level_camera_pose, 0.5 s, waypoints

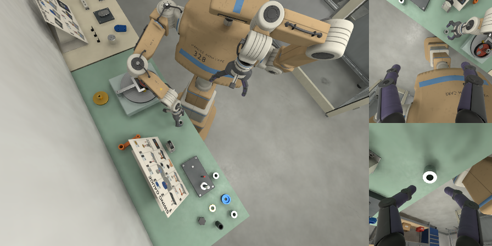R 79 1052 350, 27 96 -6, 25 -1 97, 60, tips 0 -39 146, 0 38 146. L 242 613 356, 0 100 0, -91 0 40, 126, tips 0 75 146, 0 -74 147. Base. Camera 1144, 9 95 30, 100 -10 0
R520763337527596494525499597060t500500500i500500500 L560653339500600500409500540126t500500500i500500500 B500500500

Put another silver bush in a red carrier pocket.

R520769337527596493525500597060i500501500 B500500501
